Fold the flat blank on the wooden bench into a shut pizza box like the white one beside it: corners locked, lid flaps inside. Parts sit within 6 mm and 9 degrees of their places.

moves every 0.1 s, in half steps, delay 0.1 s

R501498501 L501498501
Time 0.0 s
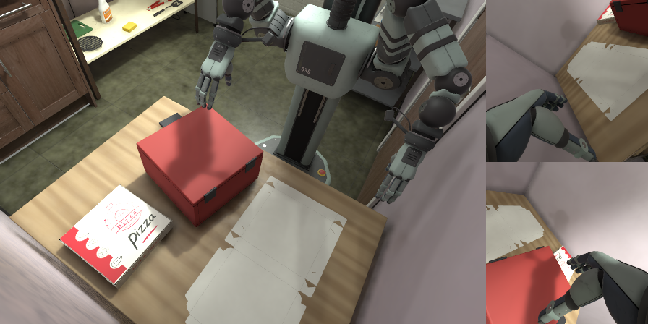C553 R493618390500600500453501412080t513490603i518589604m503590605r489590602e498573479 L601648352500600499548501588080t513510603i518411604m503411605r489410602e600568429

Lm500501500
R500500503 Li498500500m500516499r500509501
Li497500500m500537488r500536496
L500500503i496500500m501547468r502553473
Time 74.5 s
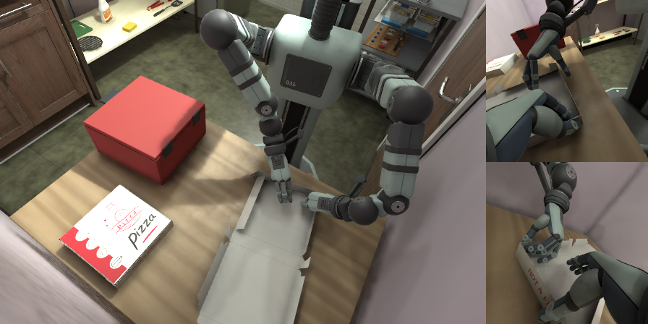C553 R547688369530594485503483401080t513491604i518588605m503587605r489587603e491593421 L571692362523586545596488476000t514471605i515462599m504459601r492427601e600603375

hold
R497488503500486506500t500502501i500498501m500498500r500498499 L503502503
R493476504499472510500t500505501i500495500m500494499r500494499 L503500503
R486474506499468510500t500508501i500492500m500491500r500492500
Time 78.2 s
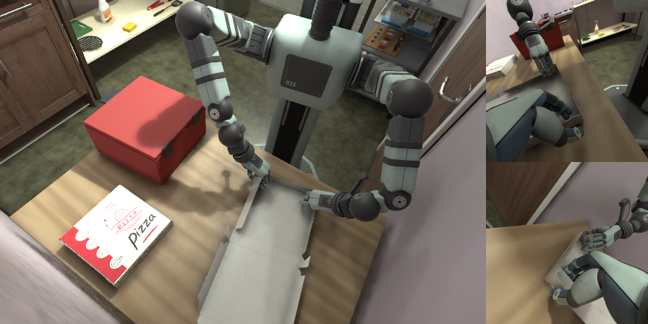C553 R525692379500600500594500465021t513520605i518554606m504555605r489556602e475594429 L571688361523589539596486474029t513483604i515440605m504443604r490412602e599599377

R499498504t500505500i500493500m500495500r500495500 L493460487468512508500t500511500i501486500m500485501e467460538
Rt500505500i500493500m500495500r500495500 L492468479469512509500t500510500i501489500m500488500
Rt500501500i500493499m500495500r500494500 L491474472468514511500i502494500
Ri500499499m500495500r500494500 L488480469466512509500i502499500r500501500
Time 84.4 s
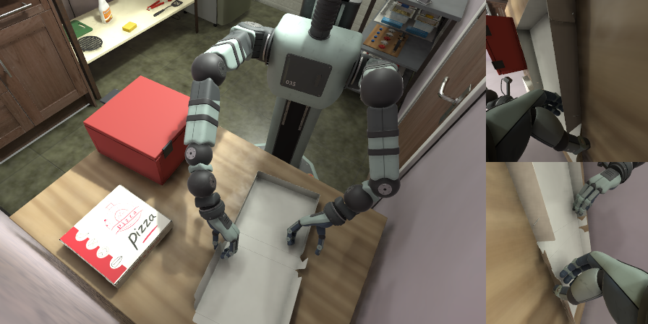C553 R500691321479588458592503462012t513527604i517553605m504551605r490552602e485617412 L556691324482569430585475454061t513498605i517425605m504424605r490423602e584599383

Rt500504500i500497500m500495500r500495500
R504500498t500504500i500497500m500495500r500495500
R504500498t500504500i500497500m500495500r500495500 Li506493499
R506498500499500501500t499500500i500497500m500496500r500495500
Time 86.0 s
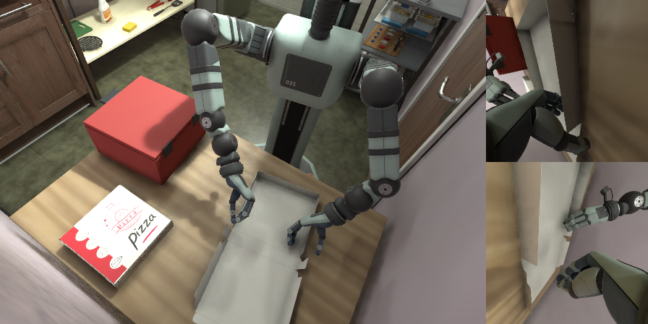C553 R508676337469554422593500463000t512538603i518543605m503541605r489542602e479596425 L556691324482569430585475454061t513498605i518424605m504424605r490423602e584599383

R518516542466500515500i499499500
R515516534468500514500e484552479
R508512518480502509500i500498499e487542485
R500504506t500502499e494518494
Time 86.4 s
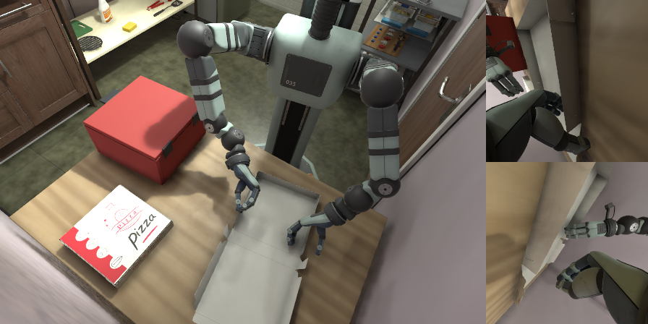C553 R511678345464531412593500462000t513536604i518544606m504541605r489542602e476603423 L556691324482569430585475454061t513498605i518424605m504424605r490423602e584599383

R501500501e501502499
hold
R500500497501498499500
R494500483513498495500t500499500i500501500m499503500r500503500 Li506491498
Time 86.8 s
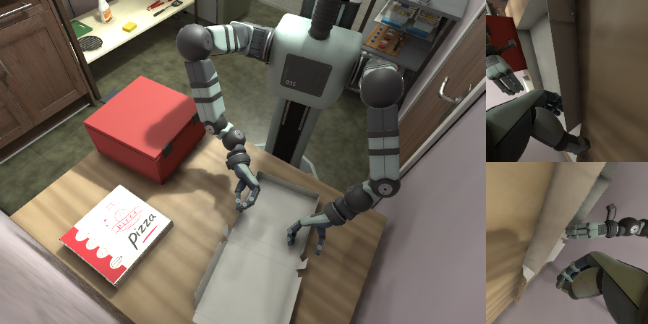C553 R511678345464530412592500462000t513535604i518544605m504541605r489542602e475605422 L556691324482569430585475454061t513498605i518424605m504424605r490423602e584599383

R485500469525500491500t500492501i500508501m499509501r500510500
R479498461531502488500t500487501i500512501m500512501r500514500
R479500461534502488500i500511500m500512500
R481502459534500488500
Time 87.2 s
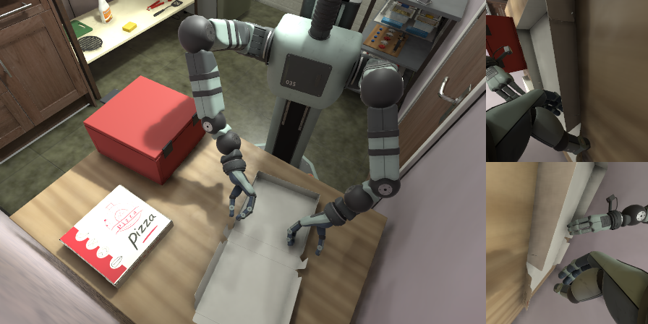C553 R508679340466544417593501462008t513529604i518551606m503549606r489551602e477600424 L556691324482569430585475454062t513498605i518423605m504424605r490423602e584599383

R482500461534500488500 Li506492500
R479502461534502488500
R479502461534502488500
R481502459534500488500
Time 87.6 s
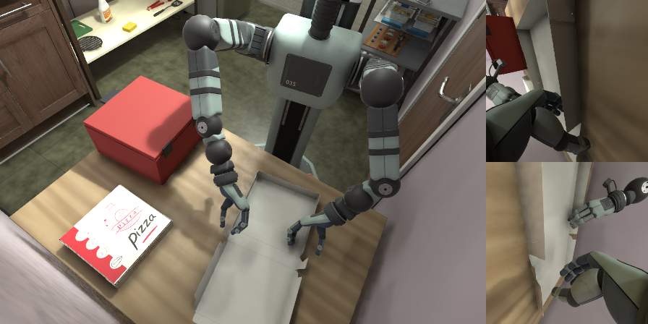C553 R504680331471569433592502462021t513522605i518557605m503556605r489557602e480599423 L556691324482569430585475454061t513498605i518424605m504424605r490423602e584599383

R481502459532500486500
R481504459532500486500
R482506464531500488500
R490524479520500494500
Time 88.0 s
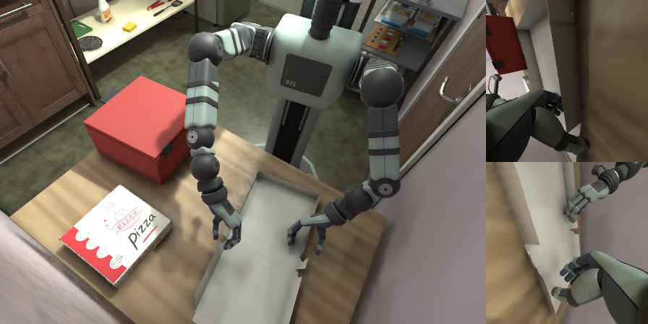C553 R500681322478585452593503462022t513522605i518557605m503556605r489557602e482606417 L556691324482569430585475454061t513498605i518424606m504424605r490423602e584599383

R496540493507500498500
R500542500
R499534501
R499520501
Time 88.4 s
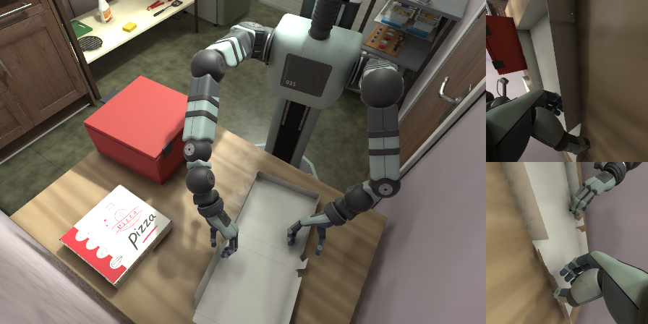C553 R499688321479588458593504462022t513522605i518557605m503556605r489557602e484615413 L556691324482569430585475454061t513498605i518424606m504424605r490423602e584599383

hold
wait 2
R503502500t500504500i500496500m500497500r500496500
R504504498t500506500i500495500m500495500r500495500
R506504497i500495500r500495500 Li506491498
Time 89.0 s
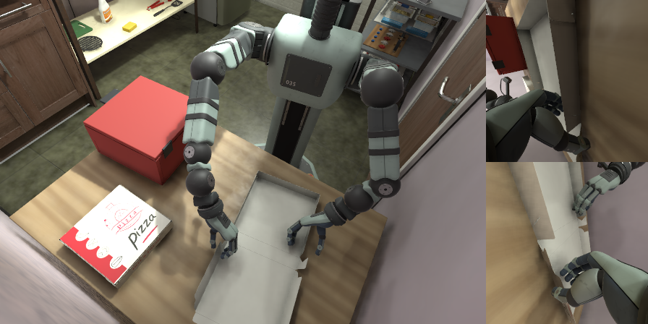C553 R499691321479588458593504462020t513523605i518556605m503556605r489556602e484617413 L556691324482569430585475454061t513498605i518424606m504424605r490423602e584599383

R506502497t500505500i500495500m500495500r500495500 L502514504
R504502498t500505500i500495500m500495500r500495500
R503500500t500505500i500495500m500495500r500495500
R504500501t500505500i499494500m500495500r500495500
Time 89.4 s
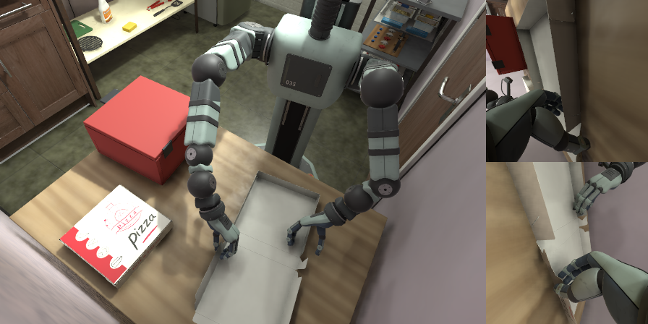C553 R500691320479588458593504462008t513529605i518550606m503549605r489549602e485618412 L556691324482569430585475454061t513498605i518423605m504424605r490423602e584599383

Rt500506500i499494500m500495500r500495500
R503500500t500502500i500496500m500499500r500495500
R503498500t500505498i500497498m500500499r500496500 Li506492499
R504492501497500500500t501511495i500495497m500499498
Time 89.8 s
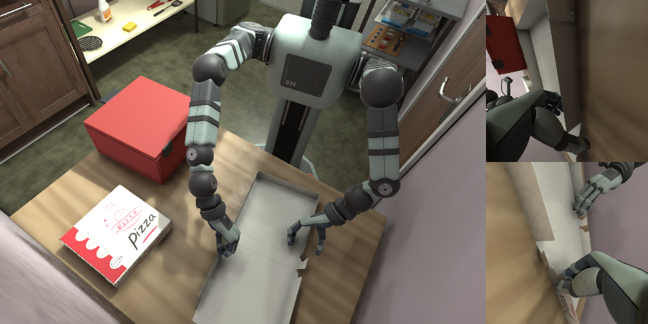C553 R500691320479588458593504462000t513533605i518545606m503544605r489543602e485618412 L556691324482569430585475454062t513498605i518423605m504424605r490423602e584599383

R503482506494500500500t501515493i499494496m500498498 Li506492500
R504472510489500503500t501514494r501496498
R507468515483500506500i499494498m500498500
R511464524476500508500t501513495e481452526 Li506491499
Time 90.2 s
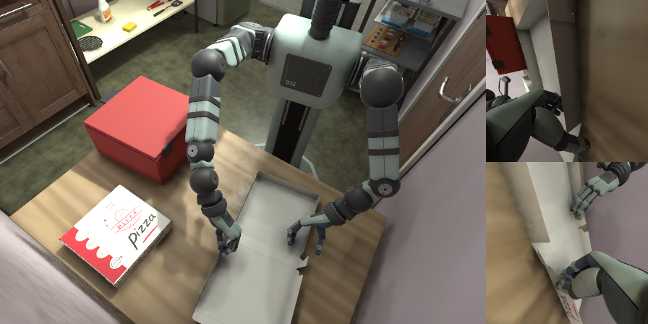C553 R501688321478586454593503462000t513535604i517543604m503544604r489542603e484613413 L556691324482569430585475454061t513498605i518424606m504424605r490423602e584599383

R514462532469498509500
R518462542465498511500
R523466552464500512500r501497499
R524474556466500512500
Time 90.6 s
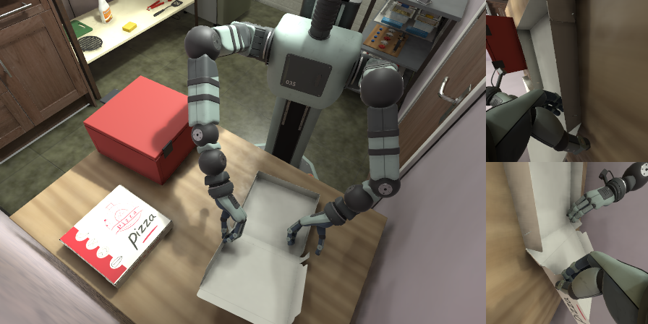C553 R503680327473572436593501463000t513534604i517543605m503543604r489542602e480602420 L556691324482569430585475454061t513498605i518424606m504424605r490423602e584598383

R523486557466500512500i500495498 Li506491498
R523496552466500512500m500498499
R521506548466500512500r500496498 Li506491498
R518514542466500515500
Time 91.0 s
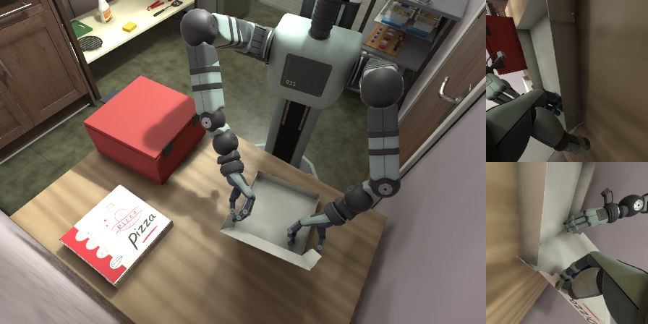C553 R508676338468551420593500463000t513534604i517543605m503543604r490542603e478597425 L556691324482569430585475454061t513498605i518424605m504424605r490423602e584599383

R512516536468500514500e483554481
R506512522480502509500e488542486
R500506508
hold
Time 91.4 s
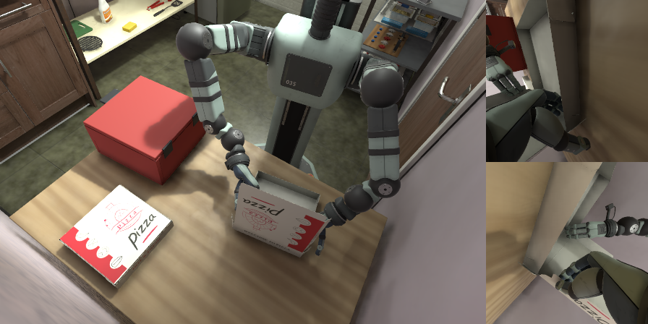C553 R511678345464530412593500462000t513534604i517543605m503543604r489543603e475604422 L556691324482569430585475454062t513498605i518423605m504424605r490423602e584599383

Ri500496498 Li506491499
hold
Lt501493500m500505500r500506500
Lt501487501i503495500m499504501r499506500
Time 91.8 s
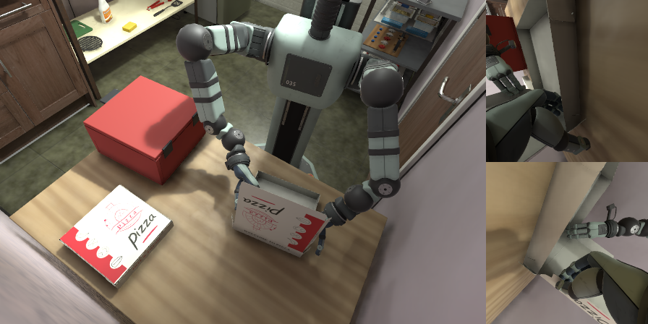C553 R511678345464529412593500462000t513534604i517543605m503543604r489543603e475604422 L556691324482569430585475454061t513498605i518423605m504424605r490423602e584599383

Lm498503501r498505501
Rm501497498r501495498 Lt501488500m499506499r498506500
Lt501488499m500506499r498506500
Lt501488499m500506499r499506499
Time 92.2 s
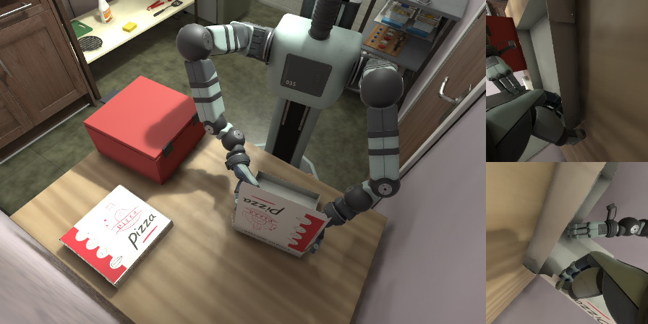C553 R511678345464529412593500462000t513534604i518543605m503543604r489543603e475604422 L556691324482569430585475454043t514483605i517424605m502431605r488431602e584599383

Lt501489499i503496500m500505500r500506499
Lt501490499m500505500r501506499
Lt501490498m500505499r501506499
Lt502490498m500505499r501506499
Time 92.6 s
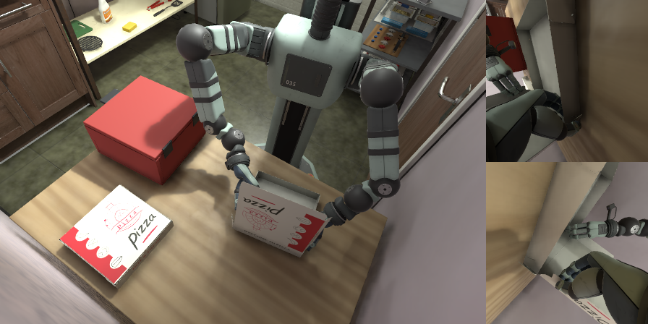C553 R511678345464529412593500462000t513534604i518543605m504543604r489543603e475604422 L556691324482569430585475453026t515470604i516425605m502437605r488439601e584599383

Lt502490498m501505499r501505499
Lt501492498i502497500m501505499r500505499
Lt501489496i502498500m500504499r500505499
Lt500489496m500504499r500505499
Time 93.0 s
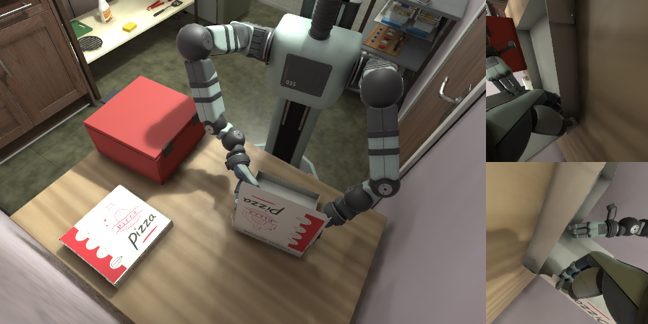C553 R511678345464529412593501462000t513534604i518543605m504543604r489542603e475604422 L556691324482569430585475453017t516463603i516424605m503443603r488446600e584599383

Lt499488495m500504499r501504499
Lm500504499r501504499
Lt499490496m500504499r501504499
Rt502513495i500497499r501494497 Lt499491496m500504499r501504499
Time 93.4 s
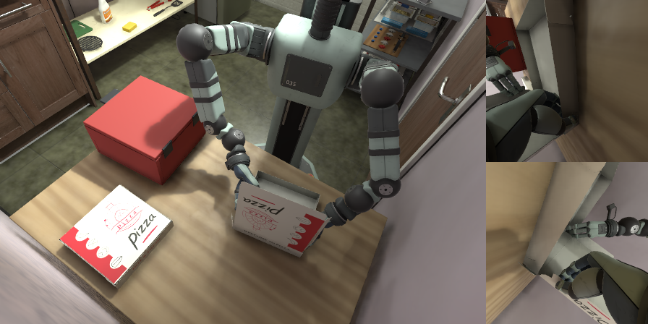C553 R511678345464529412593501462000t513534604i518543605m504543604r489542603e475604422 L557692324482570430585475453013t515461603i515422605m503448602r489451599e584599383

Rt502510496r501496498 L497508503t499497499i502500501m500502500
R499502501501500499500t501503499i500499500m500499500r501499499 L497500503t500499499i501500500m500499500r500499500
R499502501503500497500t500499500i499500500m500501500r500501500 L497494503t501500500i501500500m500497501r499497501
R497500503503500497500i500501500 L499492501t500501500i500499500r499496501
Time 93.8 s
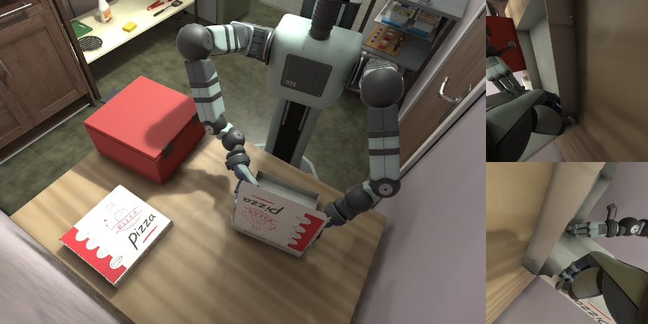C553 R511678345464530412593500462000t512533604i518543605m504543604r489542602e475604422 L557691324483570431585475453013t515461603i515422605m503450602r490453598e584599383

R499498504504500498500i500501500m500502500r500501500 Lt500501500i500498500m500497500
R499496504504500498500t500499500i500502500r500502500 Li500499500m500499500r500498500
R500498503506500497500t500497500i500503500m500503500r500504500 Li500501500
Rt500493500i500507500m500507501r500508500 Lt499503501i500502500m500499501r500497501
